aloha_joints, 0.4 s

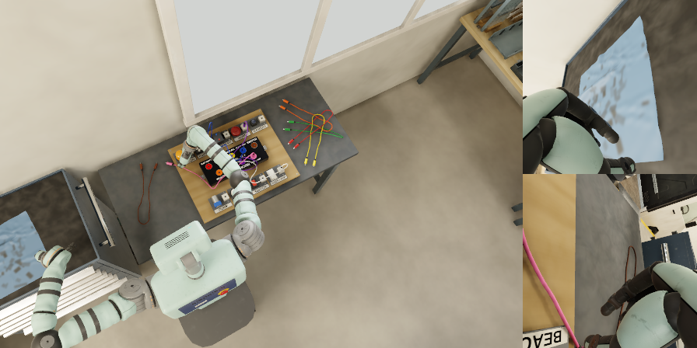R joints 62 32 -28 56 129 -115 -77, 579 -150 896, 27 25 -93, -67 75 0, 14, tips 12 21 104, 13 58 106, 5 37 63. L joints 62 123 -58 130 97 -90 98, 361 500 1061, -16 20 -97, -77 -64 0, 10, tips 13 -24 104, 13 -56 105, 5 -36 62. Torso joints 243. Base. Camera -149 -45 2694, 26 -22 -94, -48 -88 7
[1.089, 2.139, -1.005, 2.262, 1.691, -1.570, 1.708, 0.12, 0.013, -0.024, 0.104, 0.013, -0.056, 0.105, 0.005, -0.036, 0.062, 1.081, 0.560, -0.483, 0.986, 2.249, -2.013, -1.338, 0.17, 0.012, 0.021, 0.104, 0.013, 0.058, 0.106, 0.005, 0.037, 0.063, 0.243, 0.000, 0.000, 0.000]

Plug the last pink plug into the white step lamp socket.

[1.089, 2.138, -1.005, 2.261, 1.690, -1.570, 1.708, 0.12, 0.013, -0.023, 0.104, 0.013, -0.056, 0.105, 0.005, -0.036, 0.063, 1.070, 0.548, -0.479, 0.971, 2.227, -1.998, -1.367, 0.15, 0.013, 0.022, 0.104, 0.012, 0.057, 0.106, 0.005, 0.037, 0.063, 0.243, 0.000, 0.000, 0.000]
